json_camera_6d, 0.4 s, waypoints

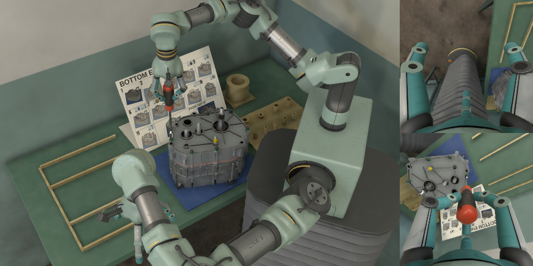R -96 -120 1419, -1 71 71, -91 -30 29, 27, tips 0 -20 146, 19 11 146, -20 12 146. L -143 245 1150, -1 71 71, -85 -37 37, 142, tips 0 82 146, 71 -41 147, -71 -41 147. Base. Camera 1295, 0 -71 -70
{"right": {"position": [-0.096, -0.120, 1.419], "rotation": [-0.414, 0.641, -0.646, -0.910, -0.296, 0.289], "gripper": 0.027, "thumb": [0.000, -0.020, 0.146], "index": [0.019, 0.011, 0.146], "middle": [-0.020, 0.012, 0.146]}, "left": {"position": [-0.143, 0.245, 1.150], "rotation": [-0.521, 0.601, -0.606, -0.853, -0.372, 0.366], "gripper": 0.142, "thumb": [0.000, 0.082, 0.146], "index": [0.071, -0.041, 0.147], "middle": [-0.071, -0.041, 0.147]}, "base": [0.000, 0.000, 0.000]}

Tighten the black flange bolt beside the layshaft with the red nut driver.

{"right": {"position": [-0.097, -0.119, 1.419], "rotation": [-0.414, 0.642, -0.646, -0.910, -0.296, 0.289], "gripper": 0.012, "thumb": [-0.001, -0.014, 0.143], "index": [0.003, 0.008, 0.140], "middle": [-0.004, 0.005, 0.139]}, "left": {"position": [-0.143, 0.245, 1.150], "rotation": [-0.521, 0.601, -0.606, -0.853, -0.372, 0.365], "gripper": 0.142, "thumb": [0.000, 0.082, 0.147], "index": [0.071, -0.041, 0.147], "middle": [-0.071, -0.041, 0.147]}, "base": [0.000, 0.000, 0.000]}
